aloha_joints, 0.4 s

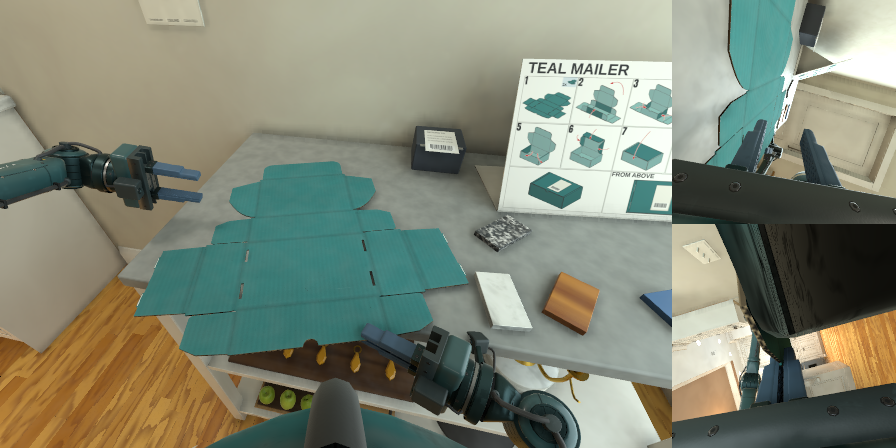R joints -30 -2 1 134 -103 62 -160, 316 -50 9, 53 85 -5, -7 -2 -100, 3. L joints 88 46 -114 46 5 86 -18, 569 267 92, 3 -98 -22, 1 -22 98, 40. Torso joints 332. Base. Head 0 42. Camera 113 0 407, 74 0 -67, 0 -100 0
[1.529, 0.802, -1.981, 0.806, 0.084, 1.507, -0.322, 0.36, -0.531, -0.040, 0.010, 2.338, -1.792, 1.082, -2.797, 0.02, 0.332, 0.000, 0.000, 0.000, -0.002, 0.733]

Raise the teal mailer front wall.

[1.530, 0.802, -1.981, 0.805, 0.084, 1.508, -0.321, 0.36, -0.440, -0.046, 0.008, 2.442, -2.019, 1.226, -2.342, 0.00, 0.332, 0.000, 0.000, 0.000, -0.004, 0.732]
